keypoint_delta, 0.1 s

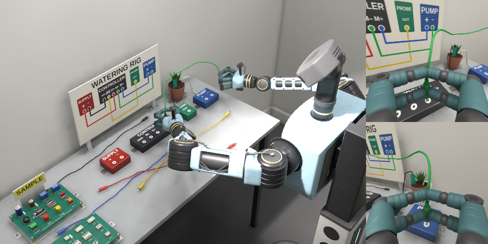R 129 1198 1767, -92 8 39, 39 0 92, 0, tips 19 -5 108, 19 5 109, -19 9 107, -19 -9 107. L -104 1199 1518, -38 12 92, 92 1 39, 0, tips 19 5 109, 19 -5 109, -19 -9 107, -19 9 108. Base. Camera 1340, -1 64 77, 100 2 0

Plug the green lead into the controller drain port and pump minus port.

R472535510500488501500488501t500517482i500477471m500478476r500522475 L500539530481478495483478492t500483481i500524470m500523473r500477474 B500500500
